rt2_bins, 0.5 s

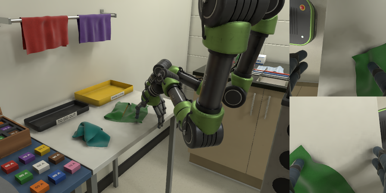R 525 -178 19, -6 0 -100, -98 21 6, 125, tips 0 -72 145, 12 71 147, -12 71 147. L 465 -44 21, 7 0 -100, 100 7 7, 110, tips 0 64 145, 12 -63 147, -12 -63 147. Base. Camera -88 822 549, 52 -77 -37, -83 -56 2

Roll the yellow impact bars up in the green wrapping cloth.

0 125 127 128 128 128 128 3 128 128 128 128 128 128 128 128 128 128 128 119 128 123 128 54 128 122 129 128 133 129 128 133 129 128 128 128
